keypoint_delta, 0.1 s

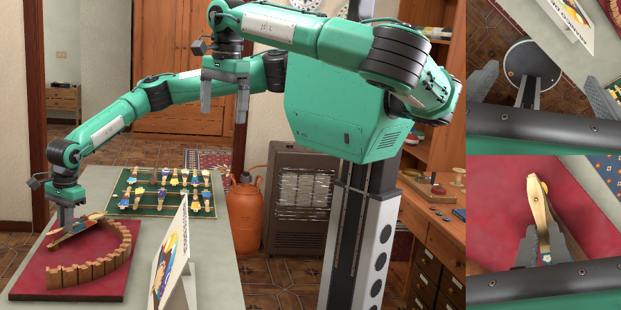R -422 595 1258, -1 100 -1, -86 0 51, 15. L -8 212 1083, 0 100 0, -67 0 75, 110. Base. Camera 672, 2 27 96, 100 -7 0

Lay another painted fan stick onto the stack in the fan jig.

R500502501487499506512499491 L500500500 B500500500
